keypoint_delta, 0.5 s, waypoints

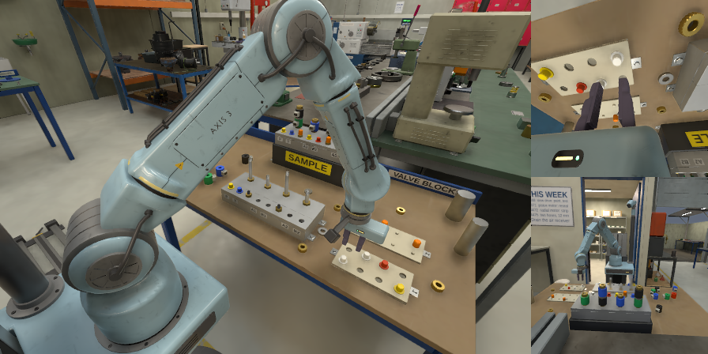R 217 488 435, 0 100 1, -81 0 59, 25. Base. Camera 572, 0 55 84, 100 0 0

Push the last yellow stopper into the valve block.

R601526417501500499501501500 B500500500
